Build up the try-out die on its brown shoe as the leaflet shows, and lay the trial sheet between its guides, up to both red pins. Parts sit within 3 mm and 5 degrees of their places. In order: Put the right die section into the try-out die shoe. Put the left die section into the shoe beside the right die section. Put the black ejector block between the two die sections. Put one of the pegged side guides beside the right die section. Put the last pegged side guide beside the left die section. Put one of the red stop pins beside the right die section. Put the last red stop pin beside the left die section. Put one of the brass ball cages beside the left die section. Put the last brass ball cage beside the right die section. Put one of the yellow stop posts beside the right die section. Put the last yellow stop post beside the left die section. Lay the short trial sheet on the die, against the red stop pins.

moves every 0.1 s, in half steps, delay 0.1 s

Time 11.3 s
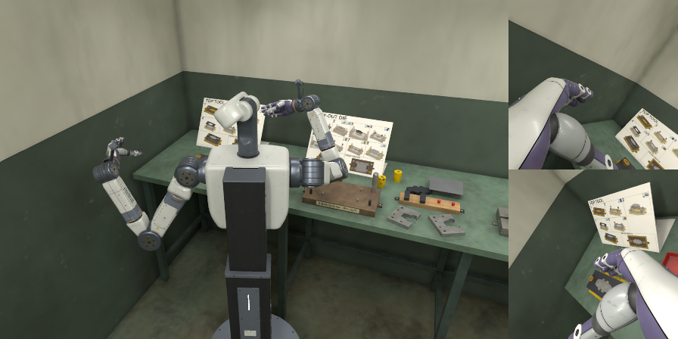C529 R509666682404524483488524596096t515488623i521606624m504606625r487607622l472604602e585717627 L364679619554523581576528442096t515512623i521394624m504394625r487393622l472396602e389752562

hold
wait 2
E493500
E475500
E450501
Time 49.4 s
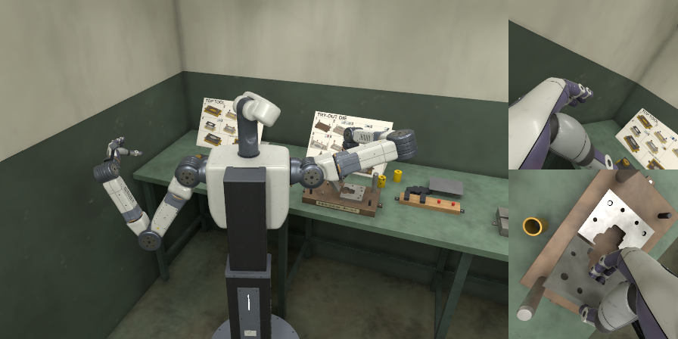C529 R587731650429564530559577475035t515525624i524575626m507575626r490543556l478542551e629657565 L365679620553524581576528442096t515512623i521394624m504394625r487393622l472396602e389752561

R510492493 B497501505
R512492494501502498500 B497501507
R516492492498504499500 B496502509
R518494493498504499500 B495502510
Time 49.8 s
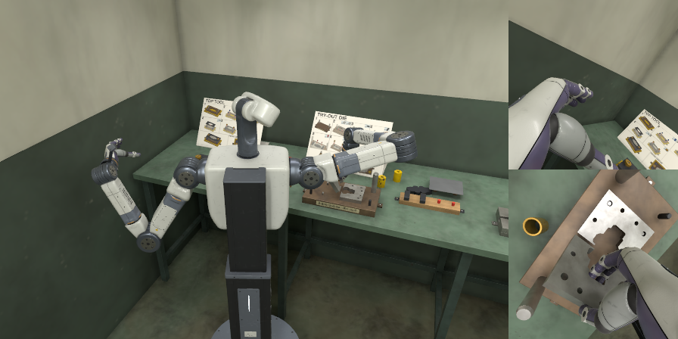C529 R587731649429564530559577475035t515525624i524575626m507575626r490543556l478542551e628658565 L362679615552524582577528443096t515512623i521394624m504394625r487393622l472396602e388752558

R520492493500504497500 B495502511
R524492488501506498500 B495502513
R527492488501506498500 B494502515
R529492489500506500500 B493503516
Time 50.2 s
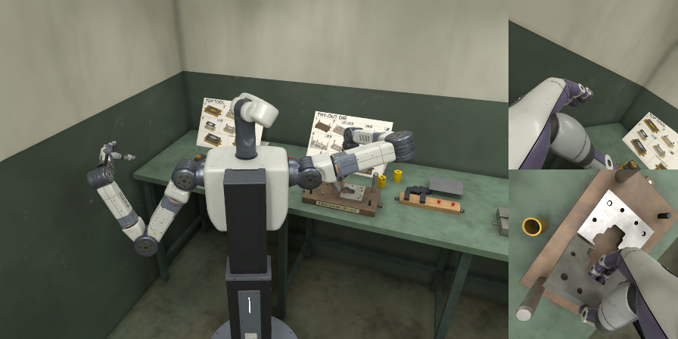C529 R587731649429564530559577475035t515525624i524575626m507575626r490543556l478542551e627658564 L359679609549524584579528446096t515512623i521394624m504394625r487393622l472396602e387752553

R531492487498508499500 B492503516
R533492485500508497500 B492503517
R536492486500508497500 B492504519
R539492486500508500500 B491505520
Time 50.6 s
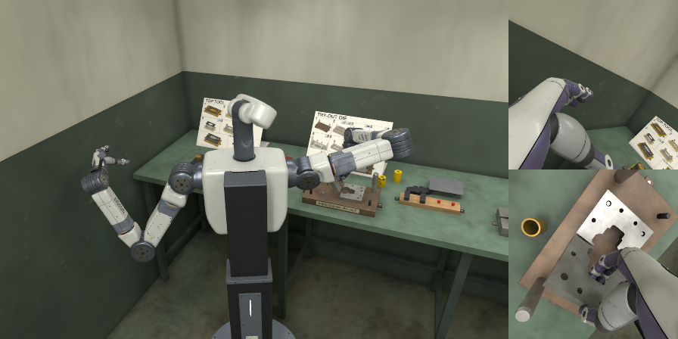C529 R587731649429564530559577475035t515525624i524575626m507575626r490543556l478542551e623654564 L354679598544524587582528451096t515512623i521394624m504394625r487393622l472396602e385752543

R540492485500508500500 B491505521
R540490483500508497500 B490504521
R543490483500510497500 B490505523
R548492483499510499500 B490506523
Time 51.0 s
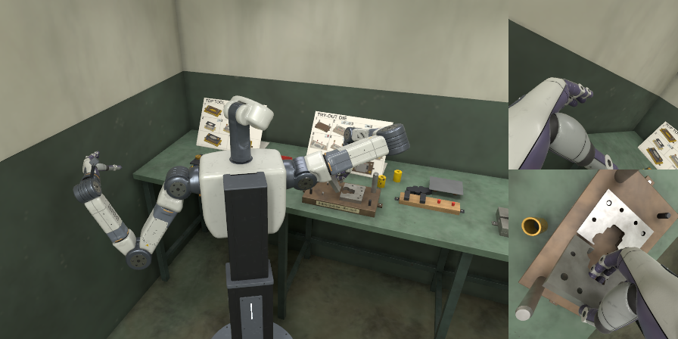C529 R587731649429564530559577475035t515525624i524575626m507575626r490543556l478542551e620651564 L350679587539524589585528455096t515512623i521394624m504394625r487393622l472396602e383752535

R545492483499510499500 B490505523
R549492481500510497500 B490506524
R552492479501510499500 B490507525
R551492479501510499500t503526492 B489507525
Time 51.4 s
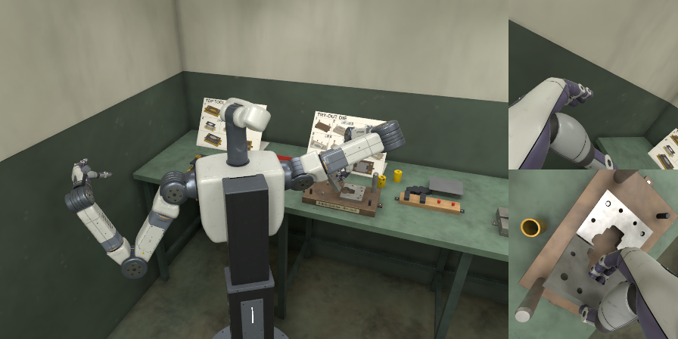C529 R587731649429564530559577475035t515525624i524575626m507575626r490543556l478542551e615647565 L344679573533524591588528461096t515512623i521394624m504394625r487393622l472396602e382752523

R551492480499510498500 B489507525
R553492480499510498500 B490507525
R551492480499510498500 B490507525
R551492481500510497500 B490507525
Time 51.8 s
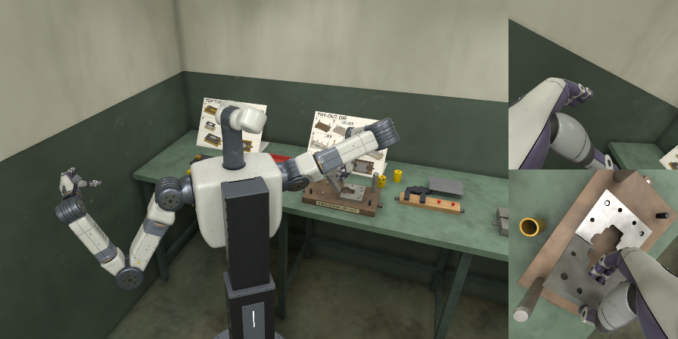C529 R587731649429564530559577475035t515525624i524575626m507575626r490543556l478542551e608645565 L339679555525524594591528469096t515512623i521394624m504394625r487393622l472396602e380752507

R552492479500510497500 B491508525
R551490479502510499500 B491508524
R550490481500510500500 B491507524
R551492479499510498500 B491508523
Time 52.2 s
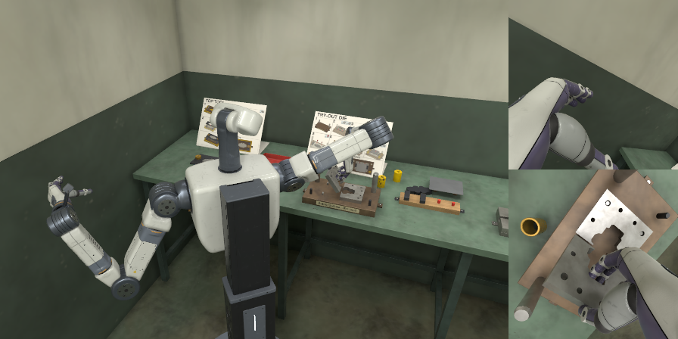C529 R587731649429564530558577475035t515525624i524575626m507575626r490543556l478542551e604644565 L335679541519524595593528475096t515512623i521394624m504394625r487393622l472396602e380752498

R551494480499510498500 B492508523
R549492480499508498500 B492507522
R546490480501508497500 B492507522
R545492482501508497500 B493507521
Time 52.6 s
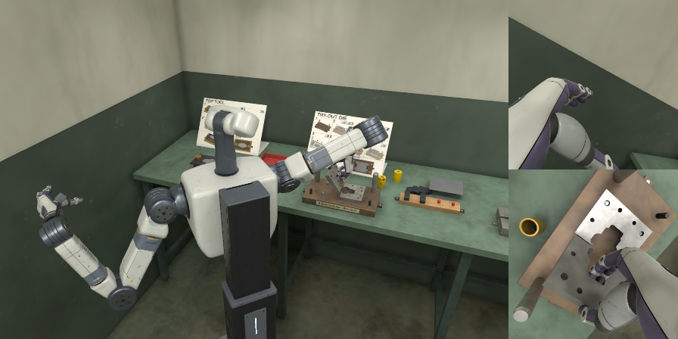C529 R587731648429564530559577475035t515525624i524575626m507575626r490543556l478542551e599643566 L333679527512524596594528481096t515512623i521394624m504394625r487393622l472396602e380752487

R542492482499508498500 B493507520
R541492483499508498500 B494507518
R541492484500508500500 B494507517
R537490484500508500500 B495506516
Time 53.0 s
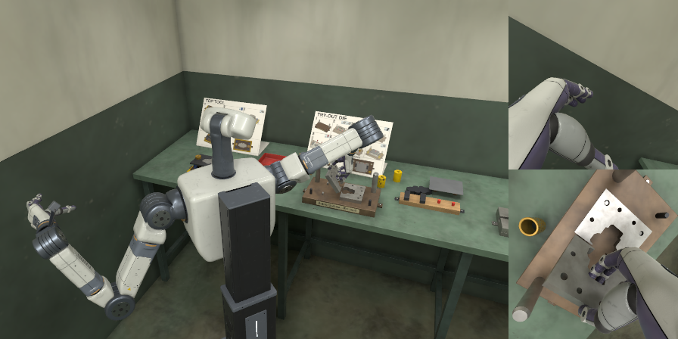C529 R587731648429564530559577475035t515525624i524575626m507575626r490543556l478542551e594643566 L330679514506524597595528487096t515512623i521394624m504394625r487393622l472396602e380752475

R534490484499506498500 B496505515
R531492486501506497500 B496505514
R527494488 B496505513
R523492488499504498500t503526492m499477490 B496504511
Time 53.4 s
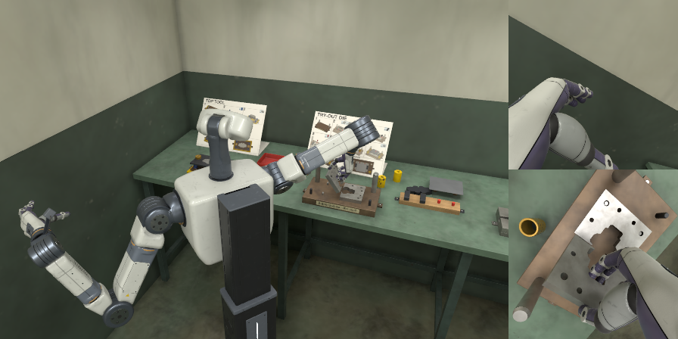C529 R587731648429564530559577475035t515525624i524575626m507575626r490543556l478542551e592643566 L329679506502524597596528491096t515512623i521394624m504394625r487393622l472396602e381752470

R521490489499504498500 B497503509
R520492490 B498503508
R514492492500502500500 B498503507
R510492494 B499502505
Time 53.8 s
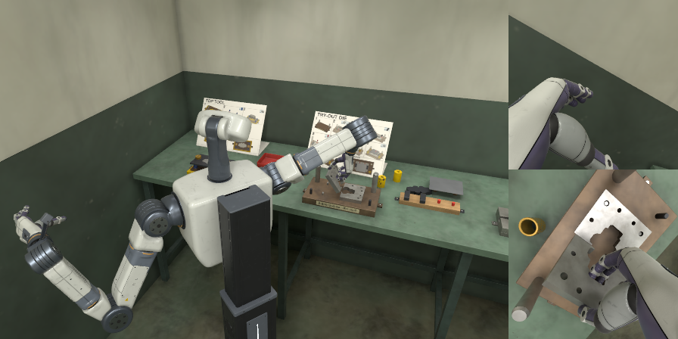C529 R587731648429564530559577475035t516524624i524575626m507575626r490543556l478542551e589644566 L329679500500524597596528494096t515512623i521394624m504394625r487393622l472396602e381752464

R507490495501502497500 B499501503
R505490496
hold
hold
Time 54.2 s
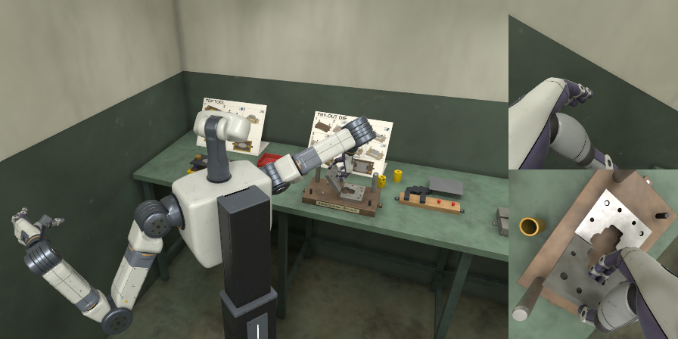C529 R587731648429564530559577475035t516524624i524575626m507575626r490543556l478542551e589644566 L329679498499524597596528494096t515512623i521394624m504394625r487393622l472396602e381752464

hold
hold
R499492496
hold
hold
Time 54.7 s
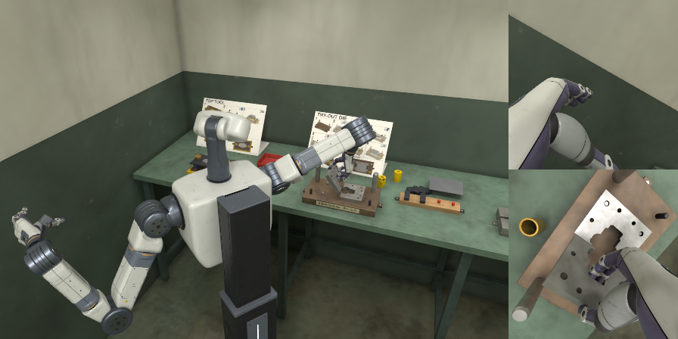C529 R587731648429564530559577475035t516524624i524575626m507575626r490543556l478542551e589644566 L329679498499524597596528494096t515512623i521394624m504394625r487393622l472396602e381752464

hold
R496510500499500496500
R493526503497498493500
R493532503497498493500
R495528504497500493500
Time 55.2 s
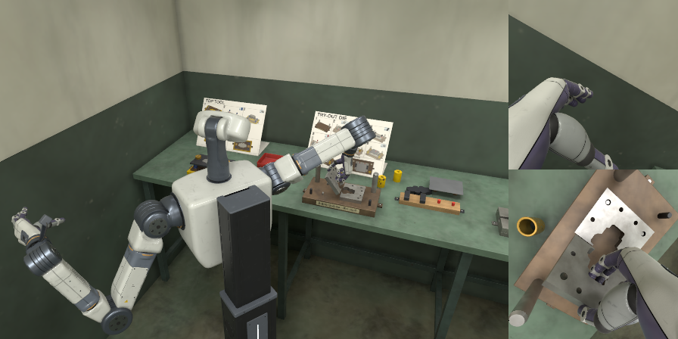C529 R586736649431566529561575475035t516524624i524575626m507574626r490543556l478542551e589645569 L329679498499524597596528494096t515512623i521394624m504394625r487393622l472396602e381752464

R498516501498500494500
R497506497497500493500
R493498498496500484500
R487500501491500476500
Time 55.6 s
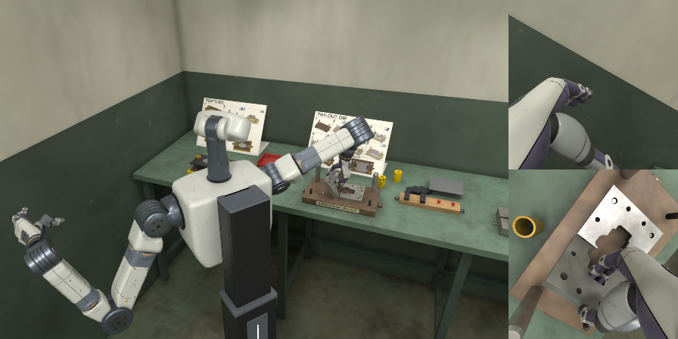C529 R586741650434570527564572473035t516524624i524574626m507574625r490543556l478542551e588645573 L329679498499524597596528494096t515512623i521394624m504394625r487393622l472396602e381752464

R484504504488500468500
R483506506485500465500
R485508506484500463500
R486510503486500463500
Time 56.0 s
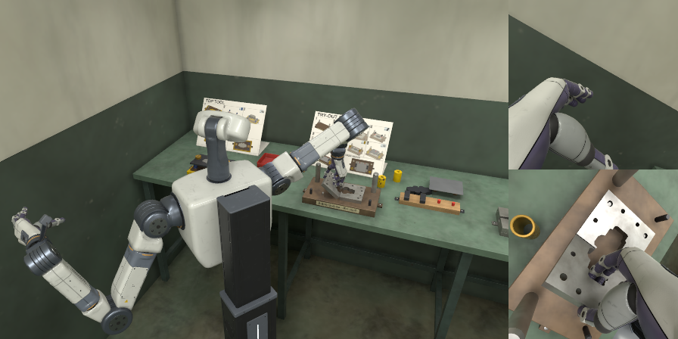C529 R583744651451585520579553468035t516523624i524574626m507574625r490543556l478542551e582641583 L329679498499524597596528494096t515512623i521394624m504394625r487393622l472396602e381752464

R486510503486500463500
R488510502487500464500
R492508501489500472500
R494502500492500479500
